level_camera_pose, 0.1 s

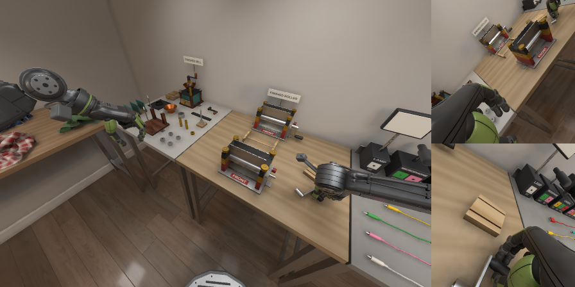R 396 533 291, 0 100 0, 91 0 42, 19, tips 15 29 124, 23 63 125, 6 62 125, -10 40 67, -21 39 60. L -273 316 368, 0 100 0, -82 0 -58, 36, tips 15 -21 125, 24 -72 125, 6 -73 126, -10 -41 66, -21 -39 60. Base. Camera 549, 0 67 74, 100 0 0
R599633323500600500591500542019t500500500i500500500m500500500r500500500l500500500 L432579342500600500418500442036t500500500i500500500m500500500r500500500l500500500 B500500500

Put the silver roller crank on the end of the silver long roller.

R599633323500600500591500542013t500501500i500495500m500497500 L432579342500600500418500442037m499500500
